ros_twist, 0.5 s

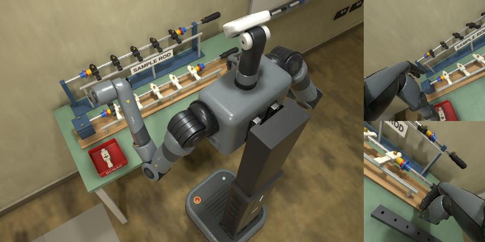R 424 -371 94, -1 0 -100, 98 -18 -1, 3, tips 17 37 124, 24 56 125, 6 58 124, -13 41 58. L 467 337 372, 0 0 -100, -100 0 0, 96, tips 17 13 122, 29 -106 123, 6 -107 125, -18 -107 121. Base. Camera -323 515 1390, 44 -30 -85, -63 -78 -4

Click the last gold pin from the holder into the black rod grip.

right_twist: {linear: {x: 0.174, y: -0.050, z: 0.100}, angular: {x: -0.01, y: -0.03, z: 0.18}}
right_gripper: {position: 0.000}
right_thumb: {thumb_x: 0.000, thumb_y: 0.000, thumb_z: 0.000}
right_index: {index_x: 0.000, index_y: 0.000, index_z: 0.000}
right_middle: {middle_x: 0.000, middle_y: 0.000, middle_z: 0.000}
right_ring: {ring_x: 0.000, ring_y: 0.000, ring_z: 0.000}
left_twist: {linear: {x: 0.000, y: 0.000, z: 0.000}, angular: {x: 0.00, y: 0.00, z: 0.00}}
left_gripper: {position: 0.096}
left_thumb: {thumb_x: 0.000, thumb_y: 0.000, thumb_z: 0.000}
left_index: {index_x: 0.000, index_y: 0.000, index_z: 0.000}
left_middle: {middle_x: 0.000, middle_y: 0.000, middle_z: 0.000}
left_ring: {ring_x: 0.000, ring_y: 0.000, ring_z: 0.000}
cmd_vel: {linear: {x: 0.000, y: 0.000}, angular: {z: 0.000}}
